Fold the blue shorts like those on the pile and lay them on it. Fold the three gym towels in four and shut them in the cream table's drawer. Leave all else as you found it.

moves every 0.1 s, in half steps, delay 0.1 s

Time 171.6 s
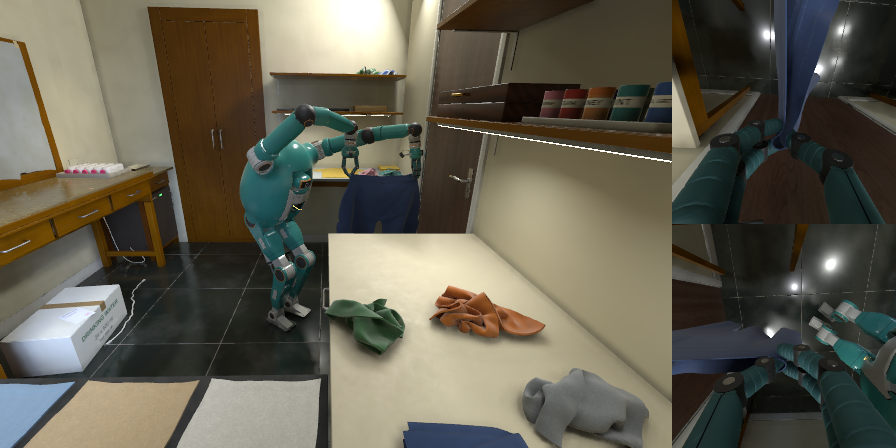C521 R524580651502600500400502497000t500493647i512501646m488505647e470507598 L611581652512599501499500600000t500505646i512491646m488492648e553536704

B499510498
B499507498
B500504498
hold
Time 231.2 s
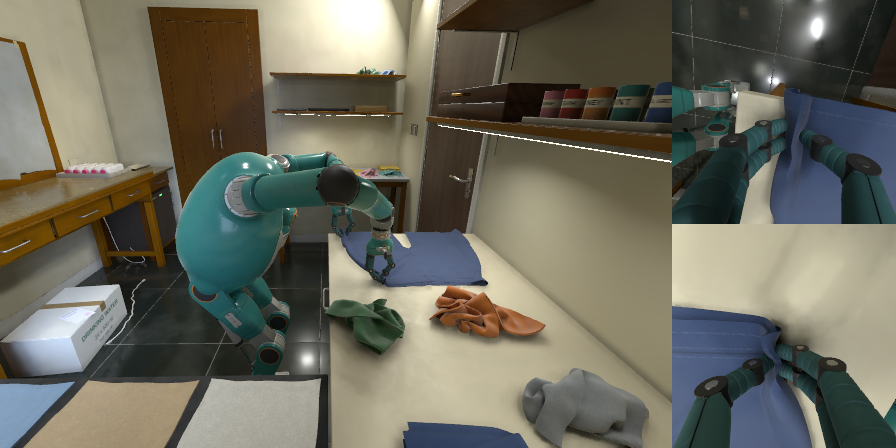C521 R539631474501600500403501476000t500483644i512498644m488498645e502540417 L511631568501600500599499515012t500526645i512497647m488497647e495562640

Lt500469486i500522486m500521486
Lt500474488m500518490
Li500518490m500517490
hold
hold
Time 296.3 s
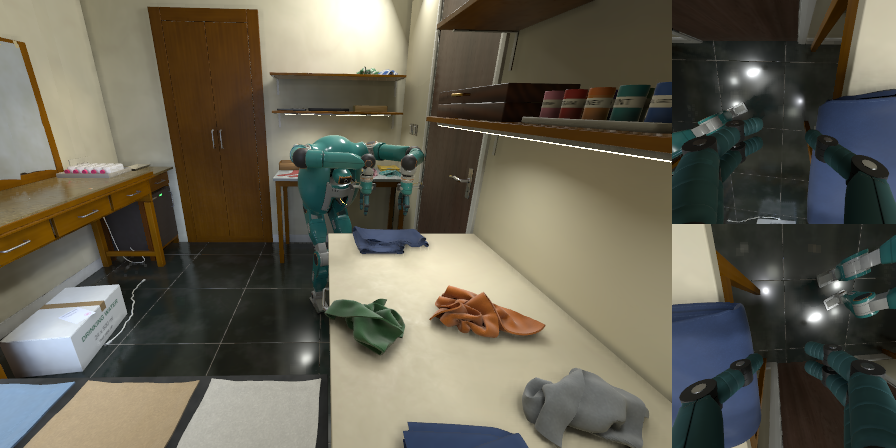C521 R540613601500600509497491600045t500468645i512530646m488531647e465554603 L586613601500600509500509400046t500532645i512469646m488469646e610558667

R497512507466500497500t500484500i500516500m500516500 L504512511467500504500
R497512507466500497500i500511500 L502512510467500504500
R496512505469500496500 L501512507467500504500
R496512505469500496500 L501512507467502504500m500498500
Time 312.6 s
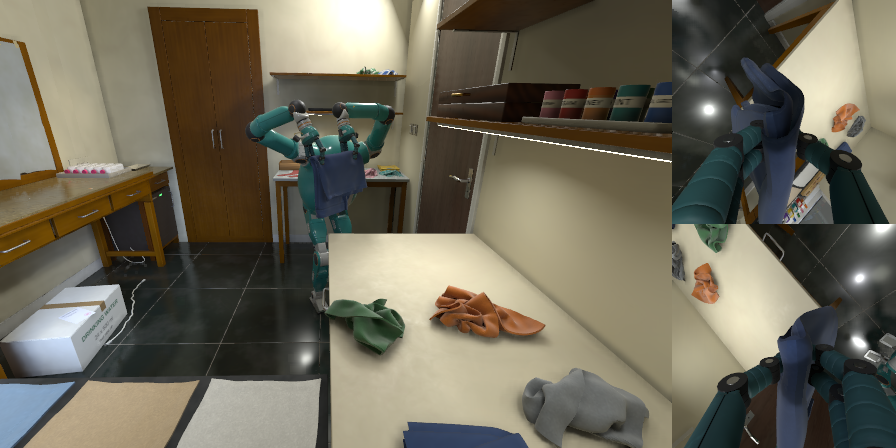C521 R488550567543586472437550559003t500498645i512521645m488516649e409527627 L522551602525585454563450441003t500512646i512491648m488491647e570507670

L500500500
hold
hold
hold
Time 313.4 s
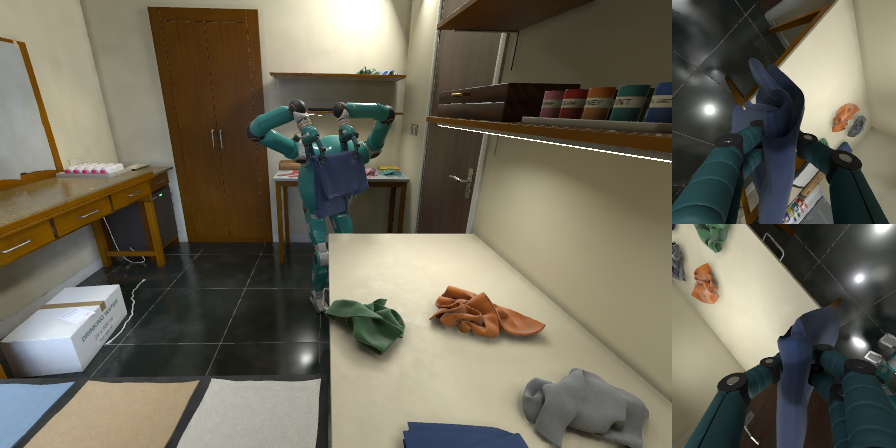C521 R489550567543586472437550559003t500498645i512521645m488516649e409527627 L522551602524585454563450441003t500512646i512491648m488491647e570507670

B502495500
R499500497 B503491500
B505487500
B506484500
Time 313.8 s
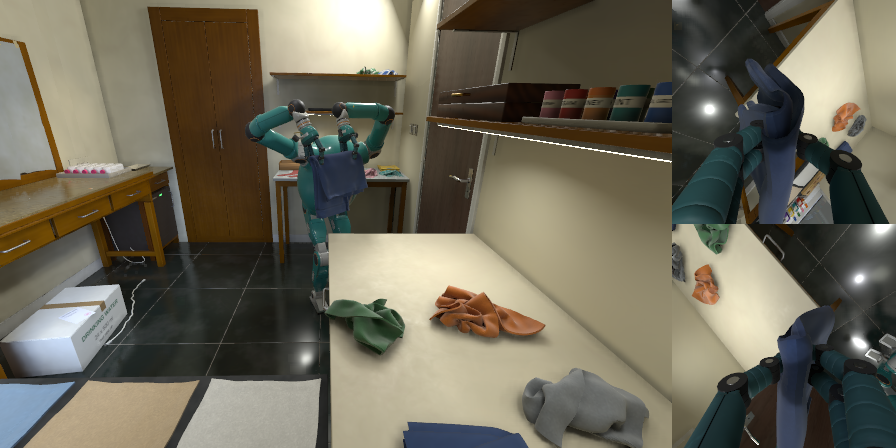C521 R487550566543586472437550559003t500498645i512521645m488516649e407527625 L521551600524585454563450441003t500512646i512491648m488491647e569507669

B507481500
B508478500
B510475500
B511472501
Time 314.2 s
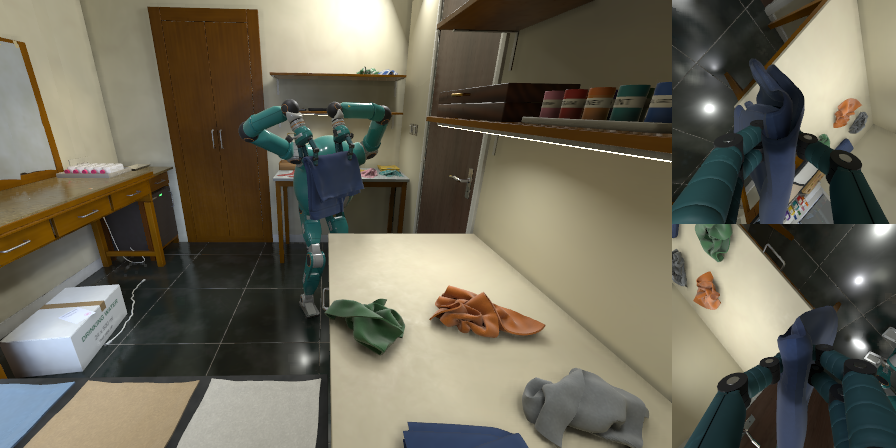C521 R481550559543586472437550559003t500498645i512521645m488516649e401527619 L514551594524585454563450441003t500512646i512491648m488491647e562507663

B511470501
B512468500
B513466500
B513464500
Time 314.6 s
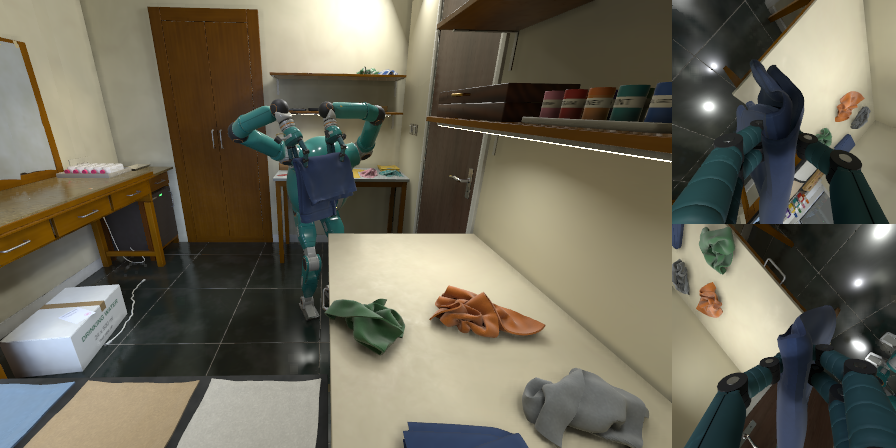C521 R472550549543586472437550559003t500498645i512521645m488516649e392527609 L505551584524585454563450441003t500512646i512491648m488491647e553507653

B514463500
B514462500
B514462500
B515462501
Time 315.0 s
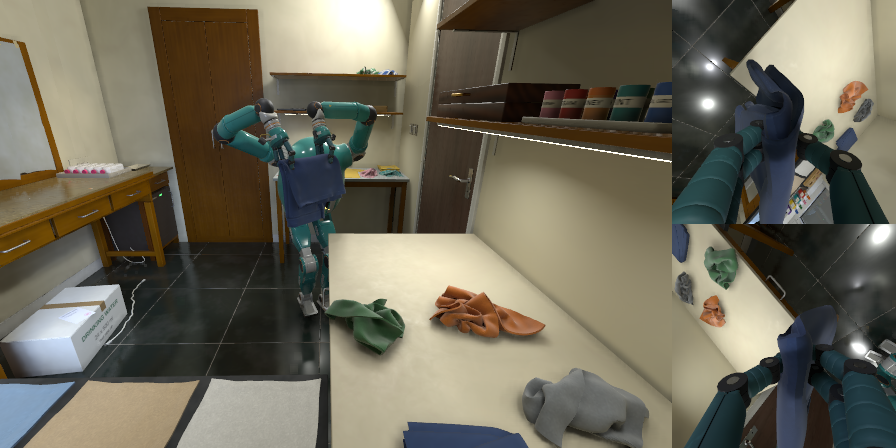C521 R459550537543586472437550559003t500498645i512521645m488516649e379527597 L492551572524585454563450441003t500512646i512491648m488491647e541507641

B515462501
B514462500
B514462500
B514463500
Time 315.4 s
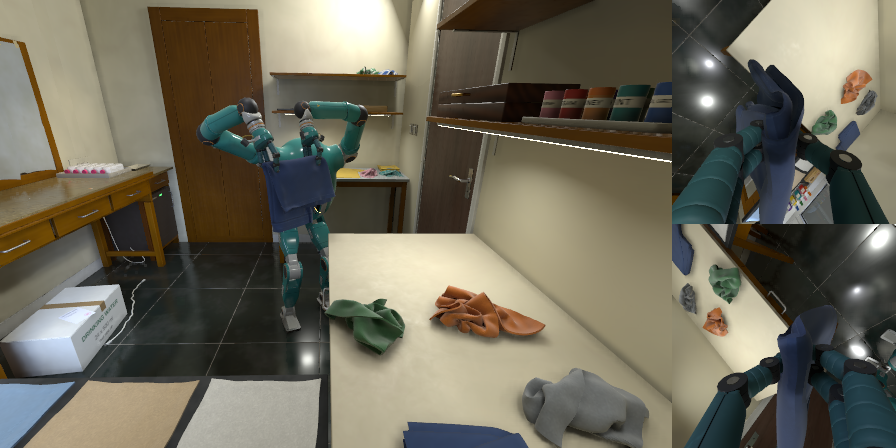C521 R447550524543586472437550559003t500498645i512521645m488516649e367527584 L480551559524585454563450441003t500512646i512491648m488491647e528507628

B513465500
B512467500
B511470501
B511472501
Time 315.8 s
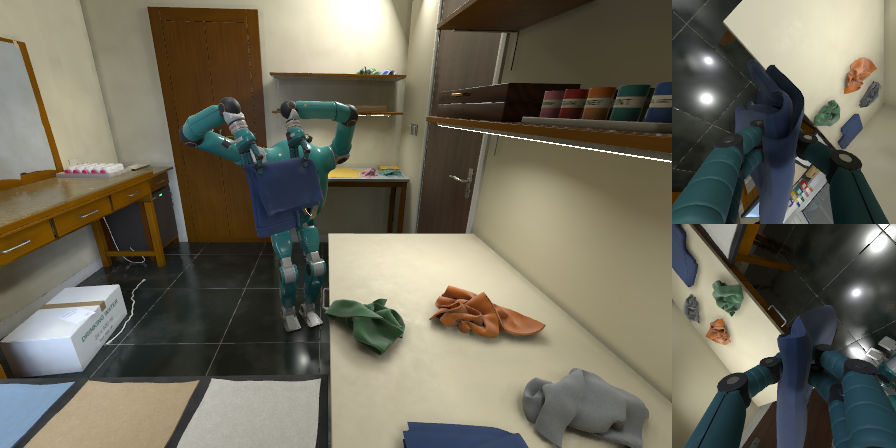C521 R435550512543586472437550559003t500498645i512521645m488516649e355527572 L468551547524585454563450441003t500512646i512491648m488491647e516507616

R501498503499500502500 B510474500
B509476500
B507480500
B506483500
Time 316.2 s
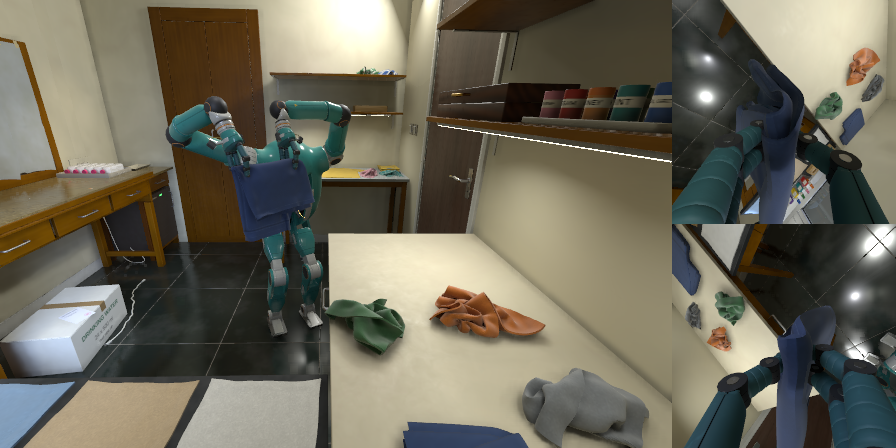C521 R427550503542586472437550559003t500498645i512521645m488516649e347527563 L460551539524585454563450441003t500512646i512491648m488491647e508507607

B505487500
B504490500
B503493500
R500498500
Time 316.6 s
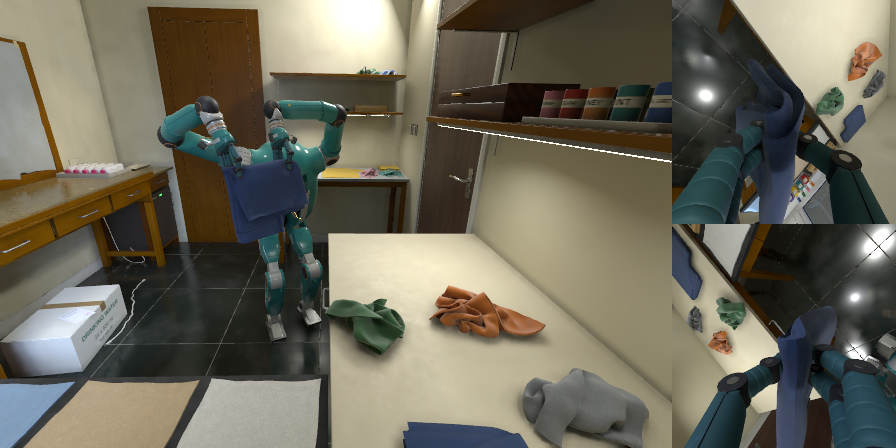C521 R422550499542586472437550559003t500498645i512521645m488516649e342527559 L455551534524585454563450441003t500512646i512491648m488491647e503507603

B502498500
B506495501
B512490503
B519484504
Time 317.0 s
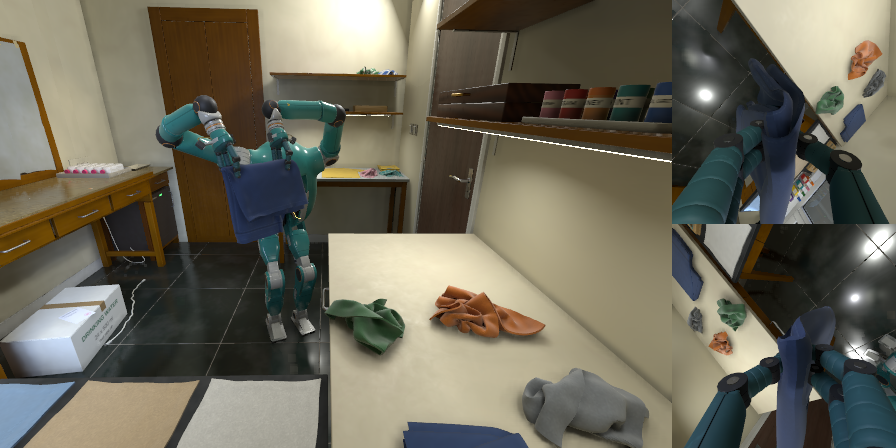C521 R422550498542586472436550559003t500498645i512521645m488516649e342527556 L455550533524585453563450441003t500512646i512491648m488491647e502507601

B524479505
B529476505
B533473506
B536470507
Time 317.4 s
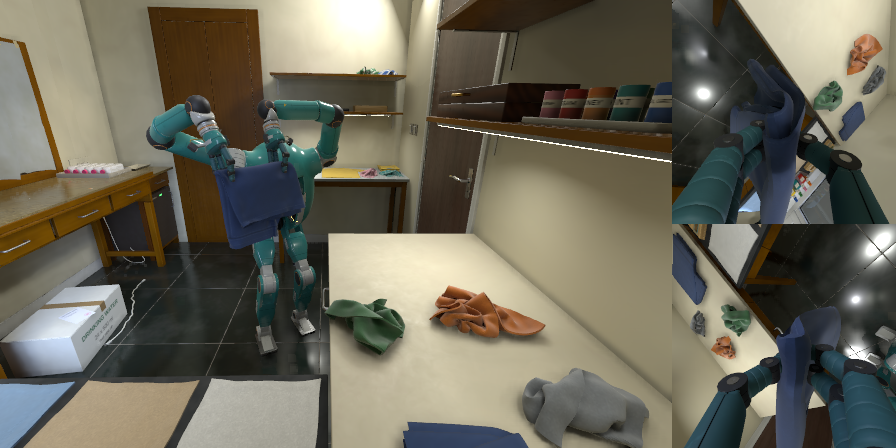C521 R420550484543586473436550558003t500498645i512521645m488516649e340527543 L453551520525585454564450442003t500512646i512491648m488491647e500507589

B539468508
B542466509
B544464509
B544463509
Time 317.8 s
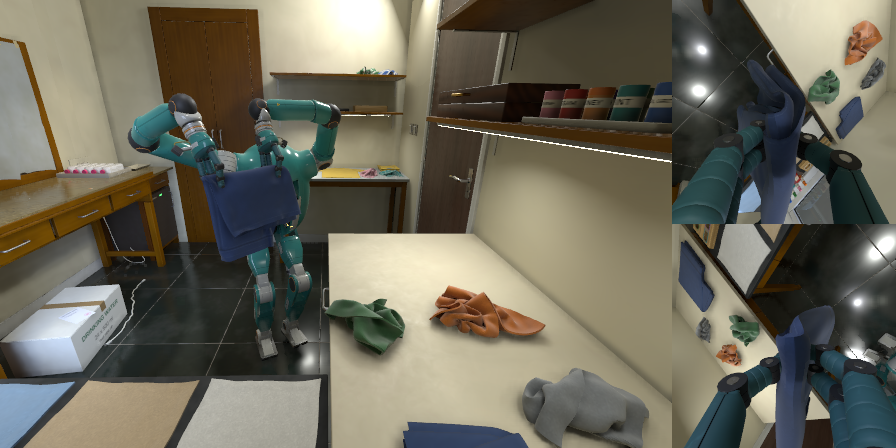C521 R419550463543586474434550556003t500498645i512521645m488516649e337527519 L451551499526585455565450443003t500512646i512491648m488491647e496507570

B544463508
B543464508
B543465508
B541467508
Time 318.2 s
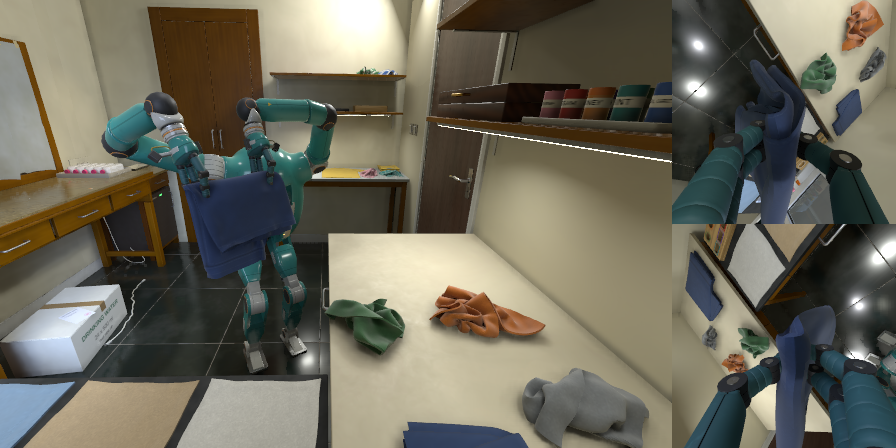C521 R417550438544586475433550555003t500498645i512521645m488516649e334527492 L448551475527585455567450445003t500512646i512491648m488491647e492507547

B538469508
B534472507
B530475506
B526479505
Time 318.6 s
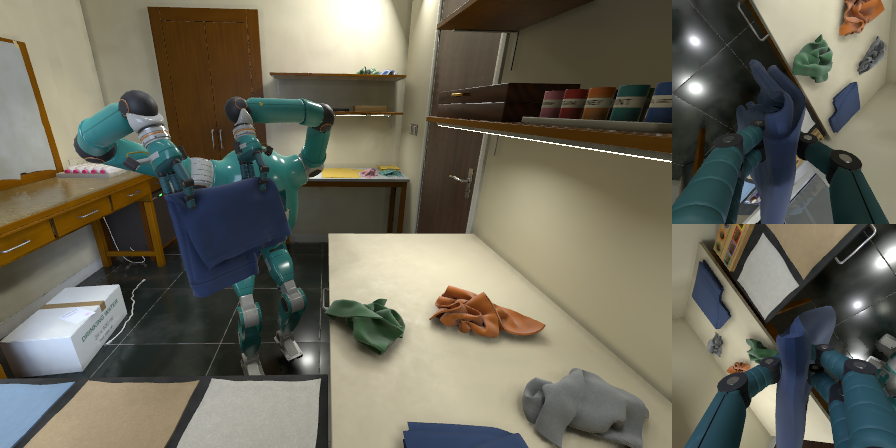C521 R418550418544586476432550553003t500498645i512521645m488516649e333527469 L448551456528585456568450446003t500512646i512491648m488491647e489507527

B521483504
B515487503
B509492502
B504496501
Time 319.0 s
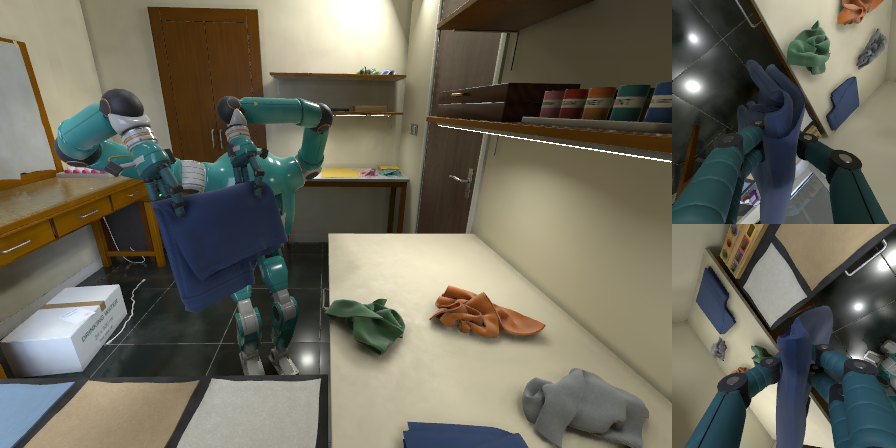C521 R418551404545586477431550552003t500498645i512521645m488516649e332527456 L447551442529585457569450447003t500512646i512491648m488491647e488507516

B505497503
B513492508
B523485515
B533479521
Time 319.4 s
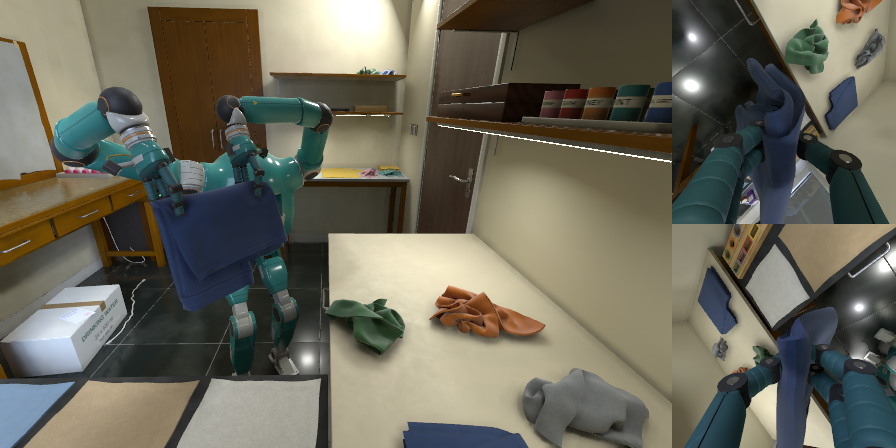C521 R419549402545586477430550551003t500498645i512521645m488516649e333527451 L448550441530585456569449449003t500512646i512491648m488491647e488507513

B542474526
B548471529
B551469532
B553468533
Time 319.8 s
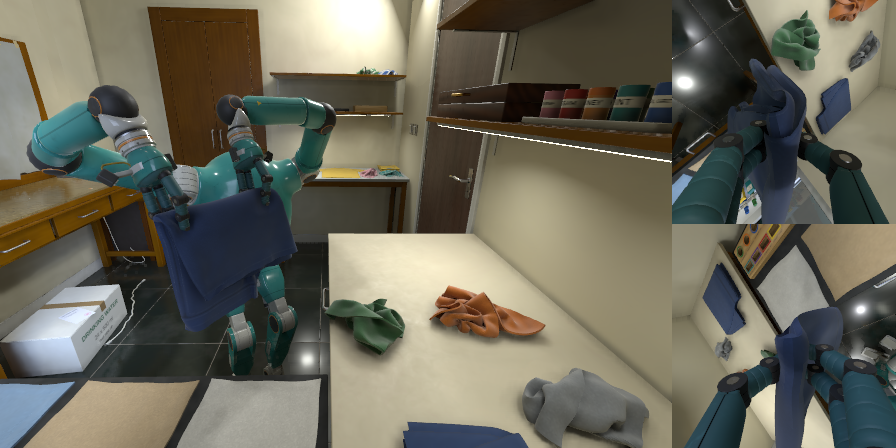C521 R431550382547586480427550546003t500498645i512521645m488516649e342527425 L457551423533585459573450454003t500512646i512491648m488491647e491507499

B554467533
B552468533
B547471530
B542474527
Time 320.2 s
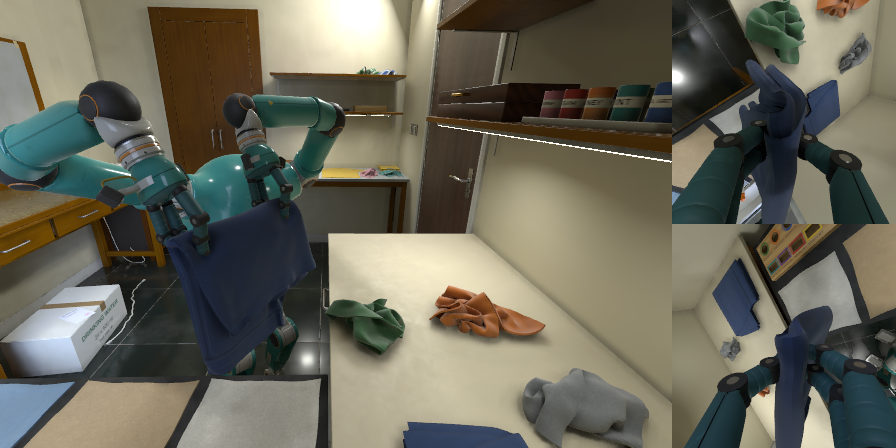C521 R450550357548586486422550539003t500498645i512521645m488516649e356527391 L471551400537585463577450461003t500512646i512491648m488491647e498507480

B535479522
B526484516
B516490510
hold
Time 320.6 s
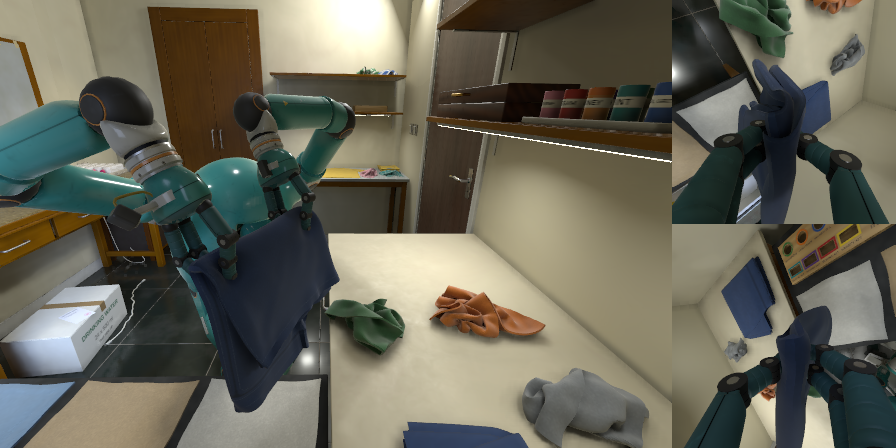C521 R464551341549586489420550533003t500498645i512521645m488516649e368527370 L483551386539585465580450467003t500512646i512491648m488491647e503507467

hold
hold
hold
hold
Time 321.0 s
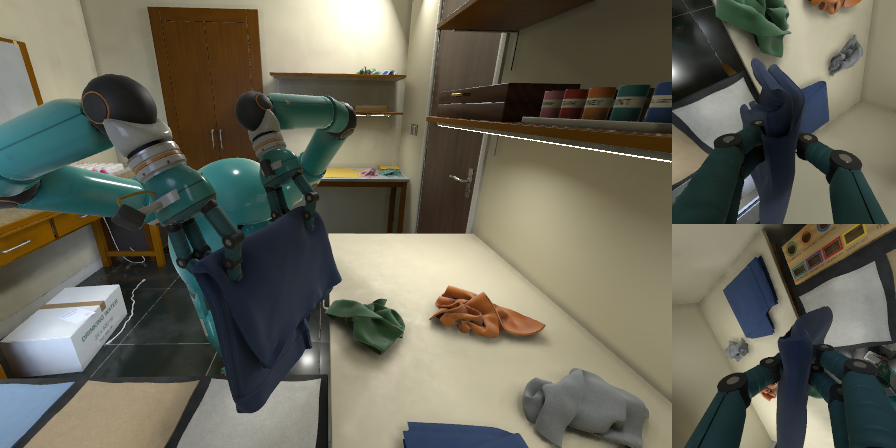C521 R465550341549586489420550532003t500498645i512521645m488516649e369527368 L483550386539585465580450467003t500512646i512491648m488491647e504507466

hold
hold
hold
hold
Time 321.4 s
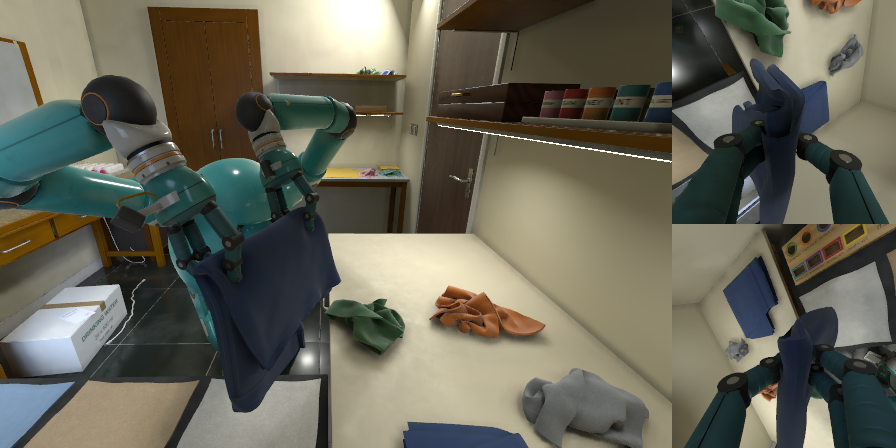C521 R465550340549586489420550533003t500498645i512521645m488516649e369527368 L484551385539585466580450467003t500512646i512491648m488491647e504507466

hold
R500500500 L500500500
hold
hold
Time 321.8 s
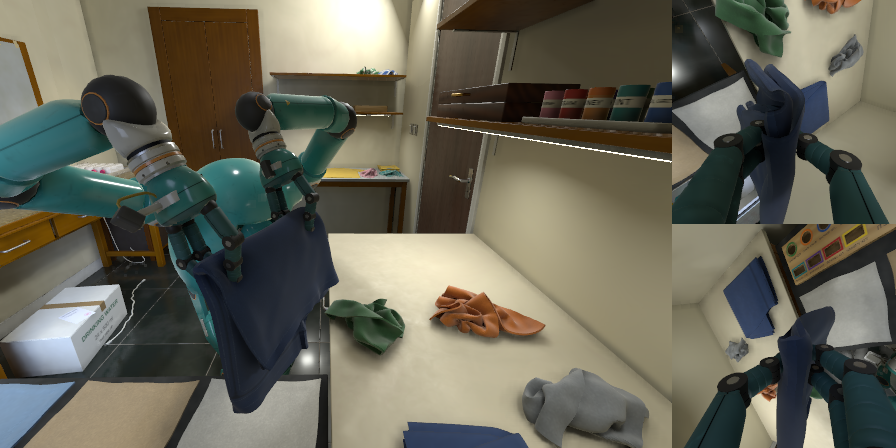C521 R465550340549586489420550533003t500498645i512521645m488516649e370527368 L484551385539585465580450467003t500512646i512491648m488491647e504507466

hold
hold
hold
hold
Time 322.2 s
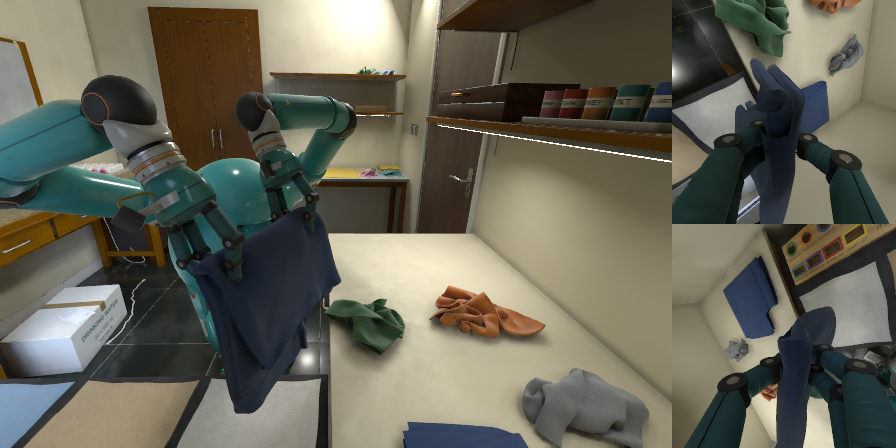C521 R465550340549586489420550532003t500498645i512521645m488516649e370527368 L484551385539585465580450467003t500512646i512491648m488491647e504507466

hold
hold
hold
hold
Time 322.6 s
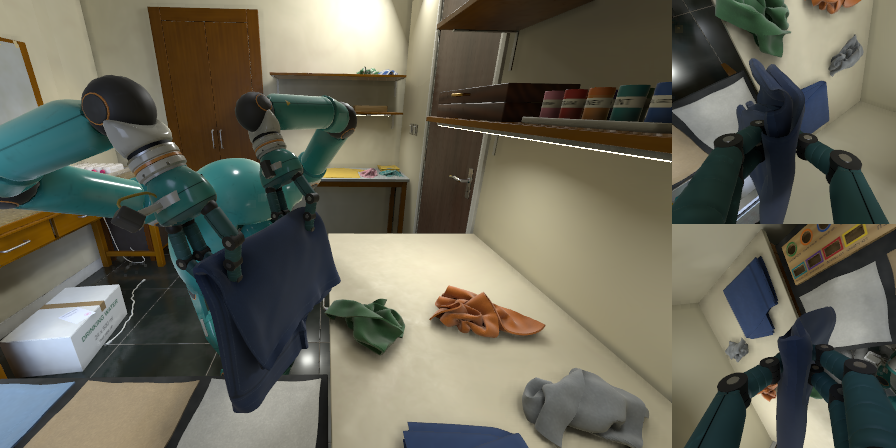C521 R465550340549586489420550532003t500498645i512521645m488516649e370527368 L484551385539585465580450467003t500512646i512491648m488491647e504507466

hold
hold
hold
hold
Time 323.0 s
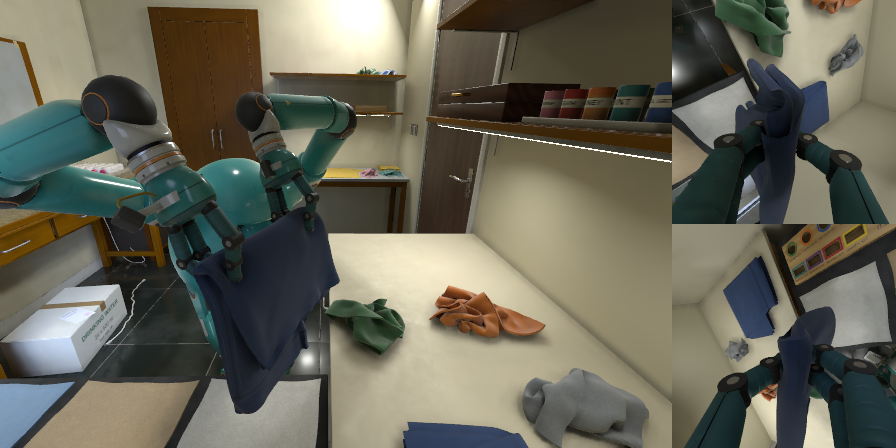C521 R465550340549586489420550532003t500498645i512521645m488516649e370527368 L484551385539585465580450467003t500512646i512491648m488491647e504507466

hold
hold
hold
hold
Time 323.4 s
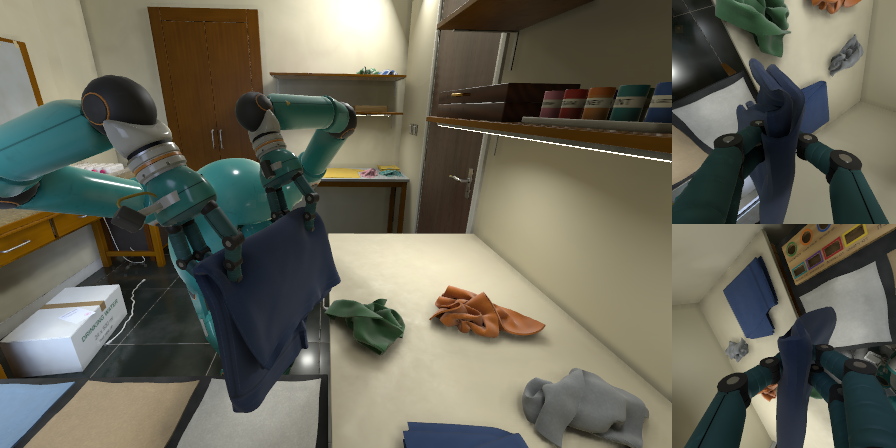C521 R465550340549586489420550532003t500498645i512521645m488516649e370527368 L484551385539585465580450467003t500512646i512491648m488491647e504507466

hold
hold
hold
hold
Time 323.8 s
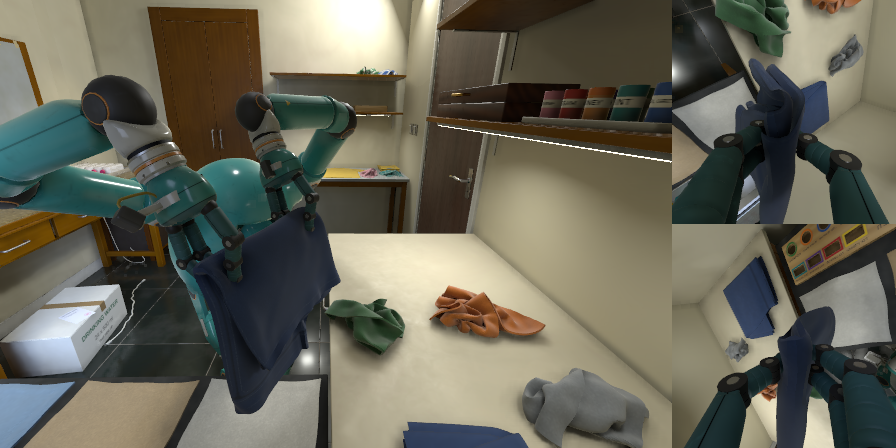C521 R465550340549586489420550532003t500498645i512521645m488516649e370527368 L484551385539585465580450467003t500512646i512491648m488491647e504507466

hold
hold
hold
hold
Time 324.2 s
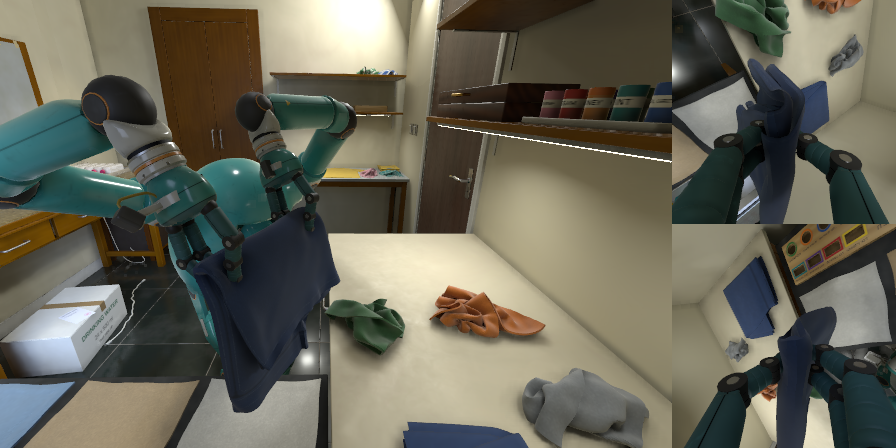C521 R465550340549586489420550532003t500498645i512521645m488516649e370527368 L484551385539585465580450467003t500512646i512491648m488491647e504507466

hold
hold
hold
hold
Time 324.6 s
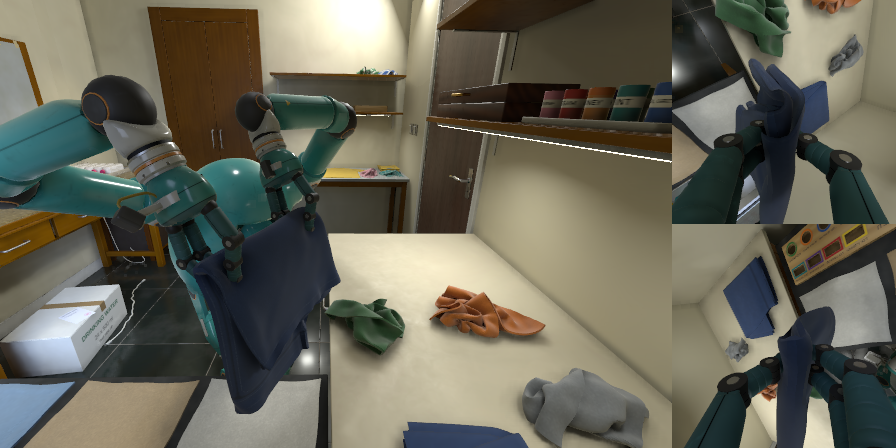C521 R465550340549586489420550532003t500498645i512521645m488516649e370527368 L484551385539585465580450467003t500512646i512491648m488491647e504507466

hold
hold
hold
hold
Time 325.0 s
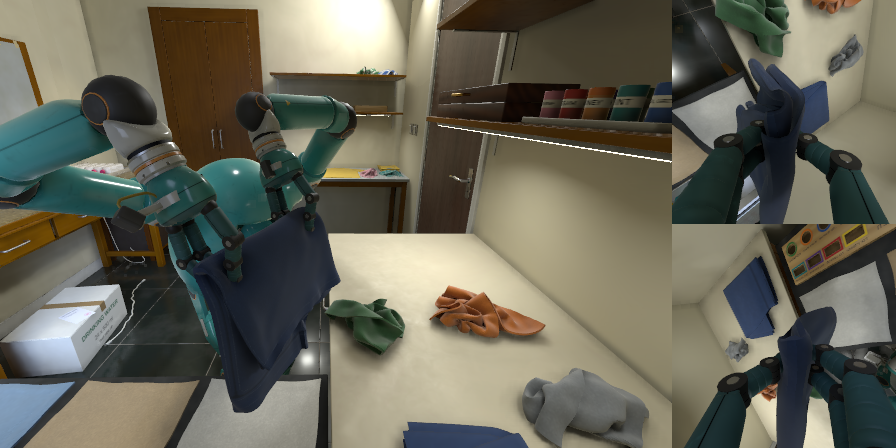C521 R465550340549586489420550532003t500498645i512521645m488516649e370527368 L484551385539585465580450467003t500512646i512491648m488491647e504507466

hold
hold
hold
hold
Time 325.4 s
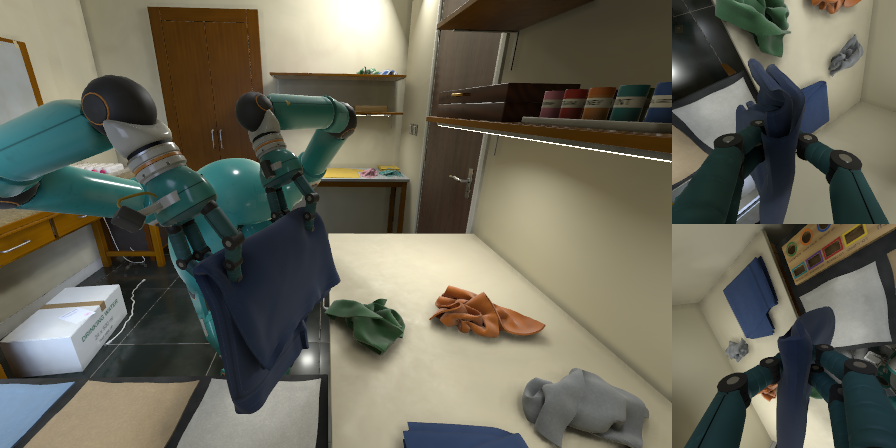C521 R465550340549586489420550532003t500498645i512521645m488516649e370527368 L484551385539585465580450467003t500512646i512491648m488491647e504507466

hold
hold
hold
hold
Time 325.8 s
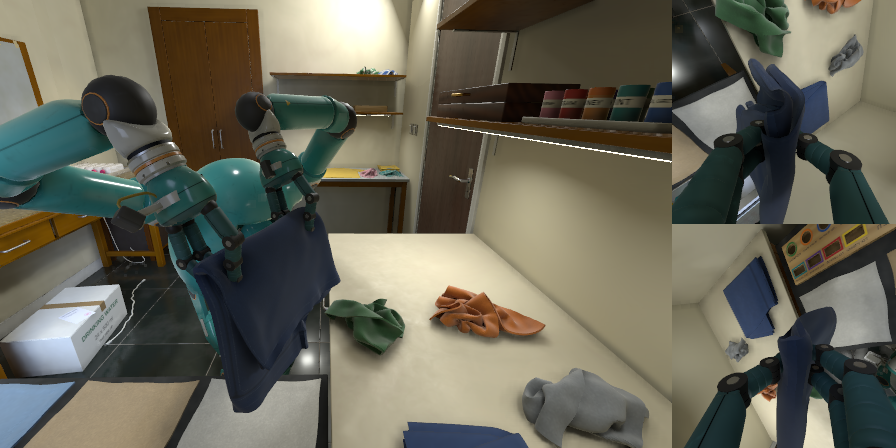C521 R465550340549586489420550532003t500498645i512521645m488516649e370527368 L484551385539585465580450467003t500512646i512491648m488491647e504507466

hold
hold
hold
hold
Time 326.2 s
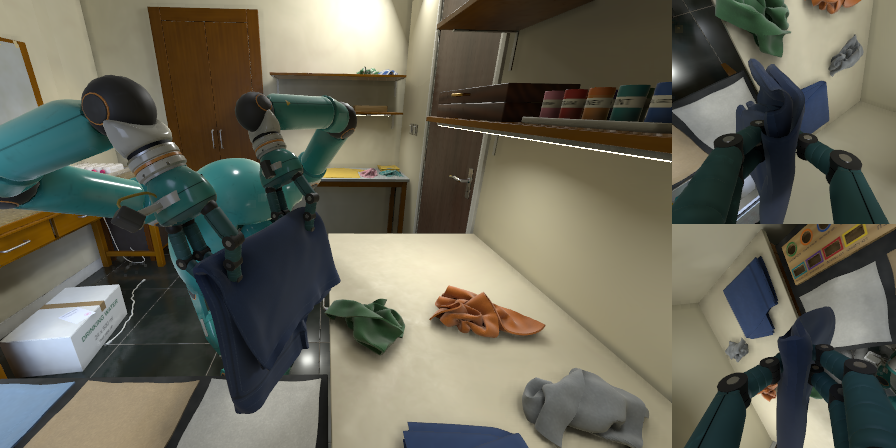C521 R465550340549586489420550532003t500498645i512521645m488516649e370527368 L484551385539585465580450467003t500512646i512491648m488491647e504507466

hold
hold
hold
hold
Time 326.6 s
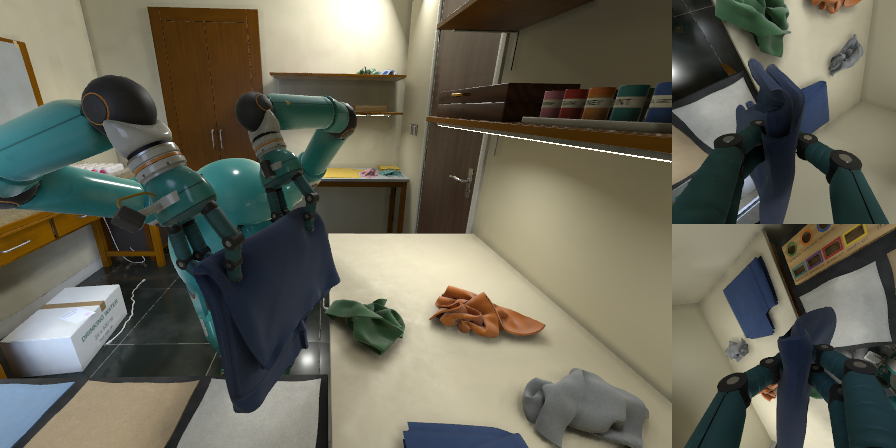C521 R465550340549586489420550532003t500498645i512521645m488516649e370527368 L484551385539585465580450467003t500512646i512491648m488491647e504507466

hold
hold
hold
hold
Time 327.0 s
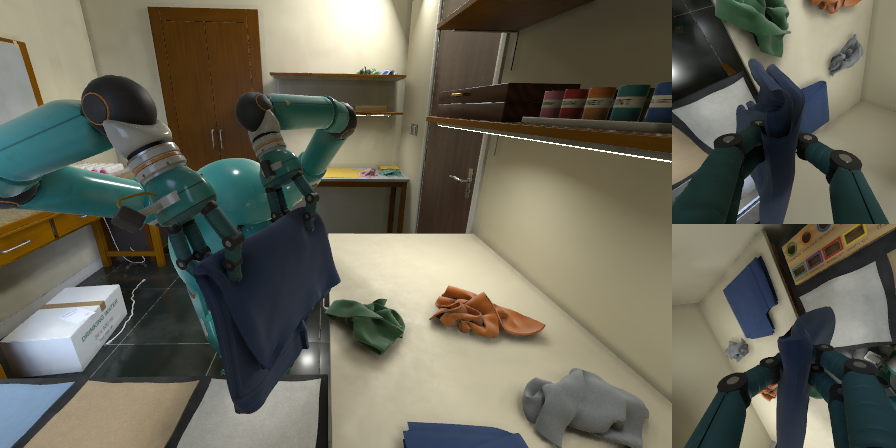C521 R465550340549586489420550532003t500498645i512521645m488516649e370527368 L484551385539585465580450467003t500512646i512491648m488491647e504507466

B506496505
B517490513
B529483521
B539477528
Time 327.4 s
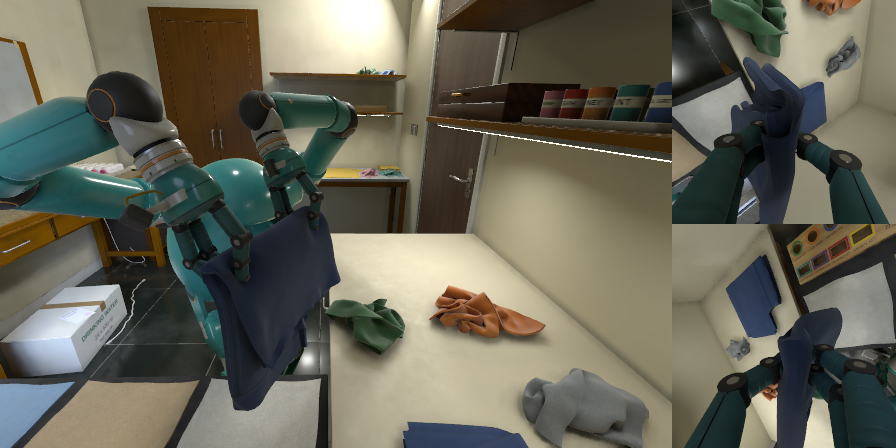C521 R468549339550586489419550531003t500498645i512521645m488516649e373527363 L486550384540585466580449469003t500512646i512491648m488491647e505507464

B547472534
B551470537
B552470538
B551470538
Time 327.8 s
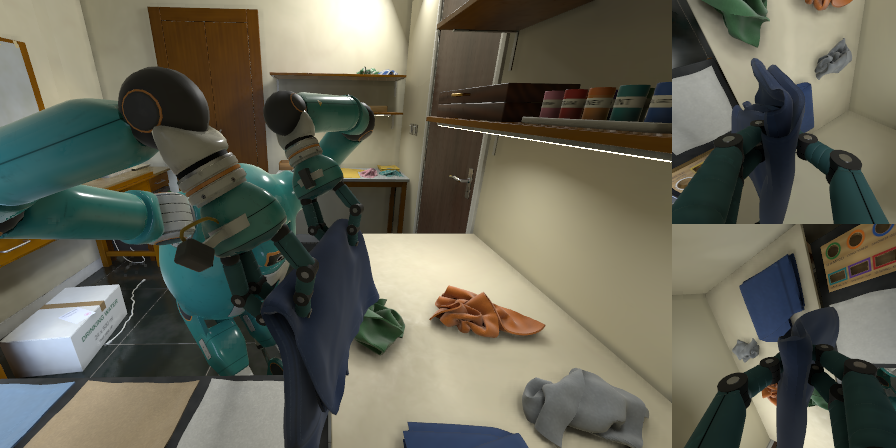C521 R490550322550586495417550523003t500498645i512521645m488516649e392527338 L503551368543585470583450477003t500512646i512491648m488491647e514507451

B546473534
B539478528
B528483521
B516490513
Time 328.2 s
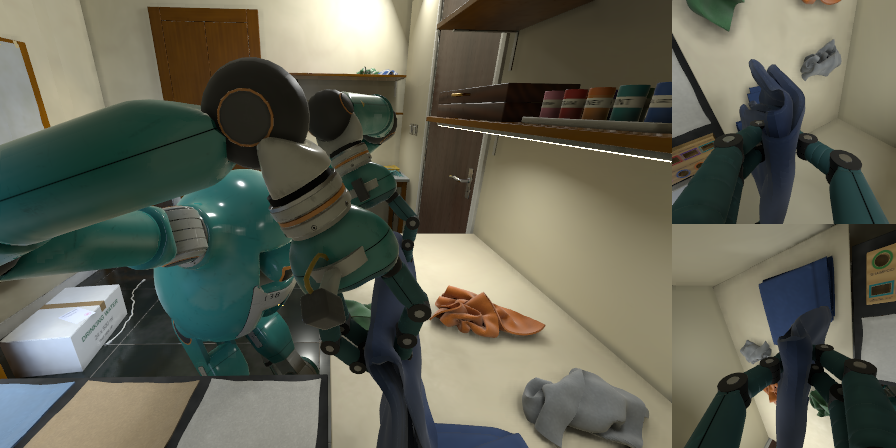C521 R517551306550586501414550514003t500499645i512521645m488516649e415527313 L525551353546585475585450486003t500512646i512491648m488491647e525507439

hold
hold
hold
hold
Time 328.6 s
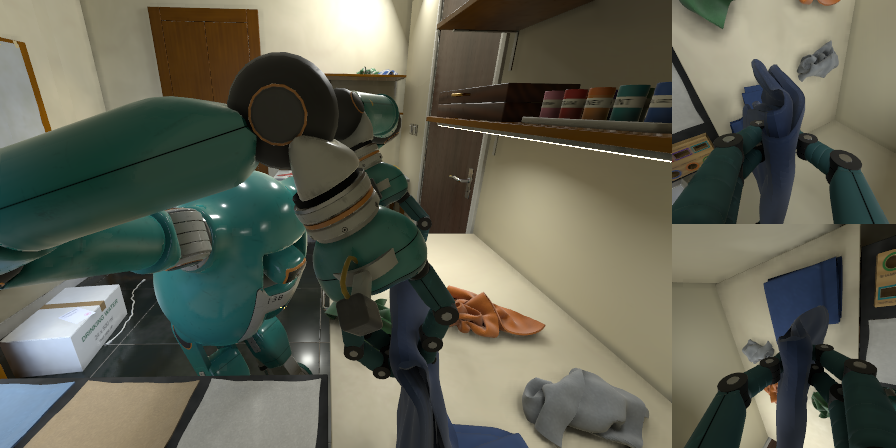C521 R520550305550586501414550512003t500499645i512521645m488516649e420527309 L527551353546585476586450487003t500512646i512491648m488491647e527507437

hold
hold
hold
hold
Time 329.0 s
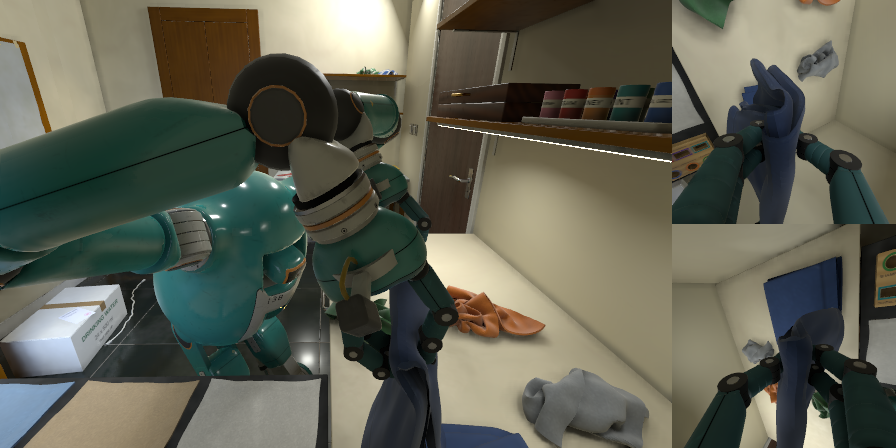C521 R520550305551586501414550512003t500499645i512521645m488516649e420527309 L527551353546585476586450487003t500512646i512491648m488491647e527507437

R500500500
hold
L500500500
hold
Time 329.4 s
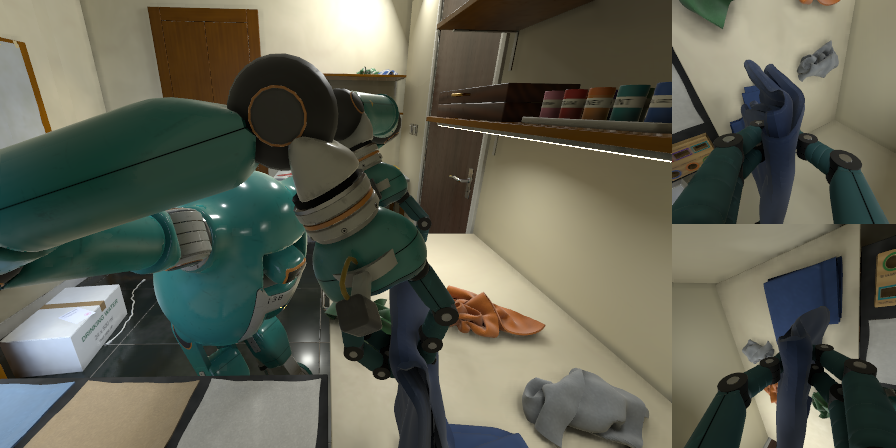C521 R520550305551586501414550512003t500499645i512521645m488516649e420527309 L527551353546585476586450487003t500512646i512491648m488491647e527507437

hold
hold
hold
hold
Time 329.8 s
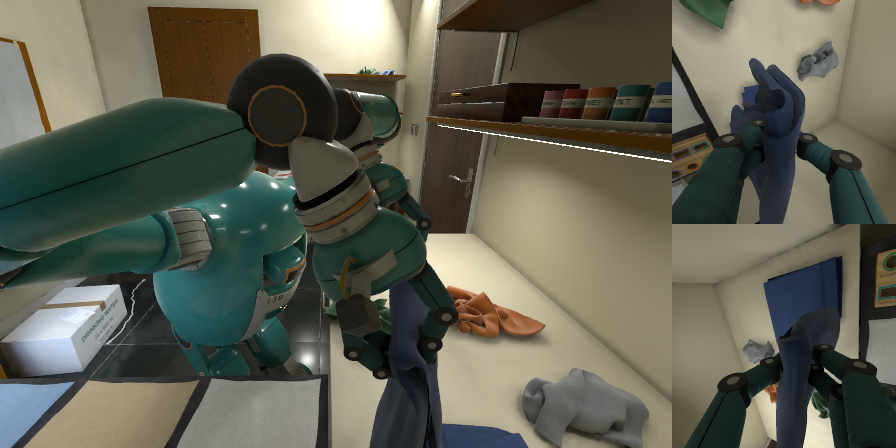C521 R520550305551586501414550512003t500499645i512521645m488516649e420527309 L527551353546585476586450487003t500512646i512491648m488491647e527507437

hold
hold
hold
hold
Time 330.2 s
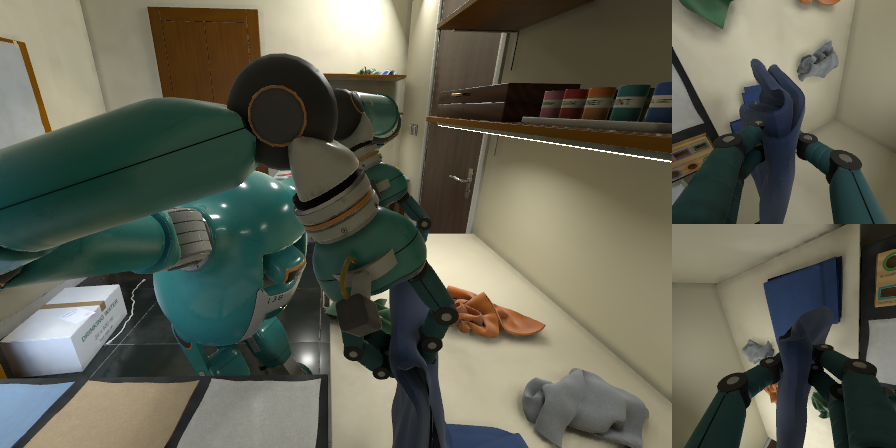C521 R520550305551586501414550512003t500499645i512521645m488516649e420527309 L527551353546585476586450487003t500512646i512491648m488491647e527507437

hold
hold
hold
hold
